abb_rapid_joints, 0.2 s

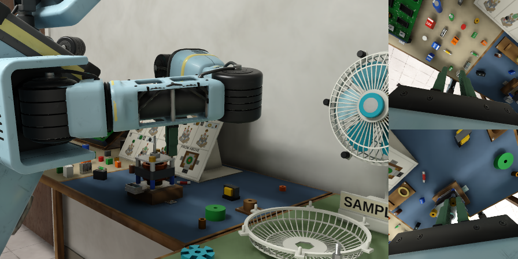R joints 125 29 -84 109 -85 97 -77, 461 -91 124, 0 0 -100, -38 -93 0, 15. L joints 132 71 -82 124 -76 103 -105, 403 332 172, 0 0 -100, 35 -94 0, 29. Torso joints 341. Base. Camera -249 -971 371, 66 73 -17, 75 -66 1
T_ROB_R: MoveAbsJ [124.9,28.9,-83.5,108.8,-84.7,96.6,-77.4], vmax, fine, tool0;
T_ROB_R: g_MoveTo 14.8;
T_ROB_L: MoveAbsJ [132.4,71.1,-81.8,123.9,-76.4,103.4,-105.1], vmax, fine, tool0;
T_ROB_L: g_MoveTo 28.7;
Set_torso [341.4];
Set_base [0.0,0.0,0.0];

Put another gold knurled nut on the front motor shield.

T_ROB_R: MoveAbsJ [124.5,29.0,-83.5,108.9,-85.0,96.6,-77.4], vmax, fine, tool0;
T_ROB_R: g_MoveTo 0.0;
T_ROB_L: MoveAbsJ [132.4,71.1,-81.8,124.0,-76.4,103.4,-105.1], vmax, fine, tool0;
Set_base [0.1,0.0,0.0];
